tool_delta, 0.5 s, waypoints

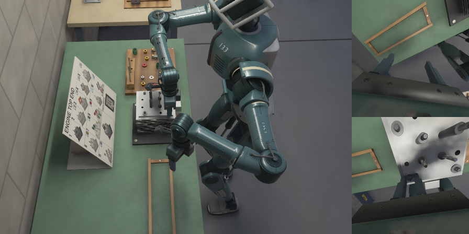R -19 1243 1013, -1 100 0, -6 0 100, 21. L 26 1171 726, 0 100 1, 61 -1 79, 82. Base. Camera 1382, 1 79 62, 100 -1 0

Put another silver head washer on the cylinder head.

R500500487500500500515 L500500500
